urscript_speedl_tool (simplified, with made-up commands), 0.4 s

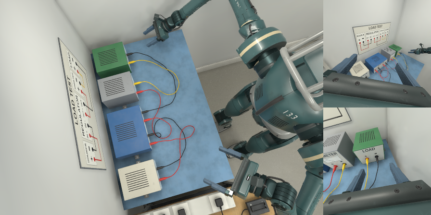R -137 1138 727, -81 55 -20, -25 -1 97, 70. L 135 795 30, -85 30 43, 50 18 85, 110. Base. Camera 1291, -5 96 28, 100 5 0

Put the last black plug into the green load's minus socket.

halt
